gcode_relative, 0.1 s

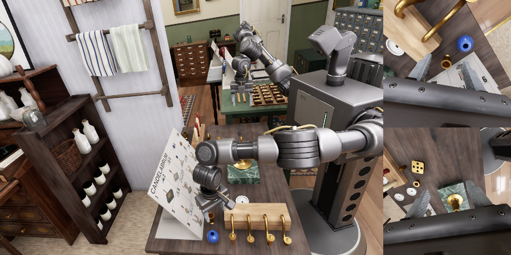R 340 -260 282, 0 0 -100, -91 42 0, 76. L 648 206 102, -4 -6 -100, 95 31 -6, 64. Base. Camera 728 692 780, -9 -85 -51, -97 19 -15

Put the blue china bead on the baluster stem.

T2 G91 G1 X6.2 Y8.1 Z-5.3 A0.8 B-0.6 C7.6 S63.5
